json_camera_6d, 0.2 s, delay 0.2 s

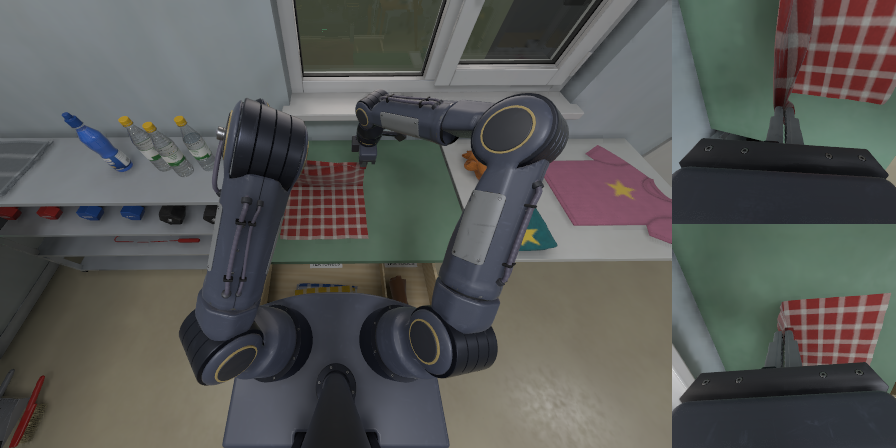R 91 -206 747, 0 30 95, 0 95 -30, 2. L -190 -197 754, 1 26 96, 0 96 -26, 2. Base. Head 0 60. Camera 1481, 0 -49 -87
{"right": {"position": [0.091, -0.206, 0.747], "rotation": [1.000, -0.002, -0.003, 0.001, 0.953, -0.302], "gripper": 0.002}, "left": {"position": [-0.190, -0.197, 0.754], "rotation": [1.000, 0.000, -0.006, -0.001, 0.964, -0.264], "gripper": 0.002}, "base": [0.000, 0.000, 0.000], "head": [0.000, 1.050]}

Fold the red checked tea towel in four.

{"right": {"position": [0.094, -0.169, 0.746], "rotation": [1.000, -0.001, 0.001, 0.001, 0.943, -0.332], "gripper": 0.002}, "left": {"position": [-0.190, -0.161, 0.751], "rotation": [1.000, -0.001, -0.004, 0.000, 0.964, -0.266], "gripper": 0.002}, "base": [0.000, 0.000, 0.000], "head": [0.000, 1.050]}
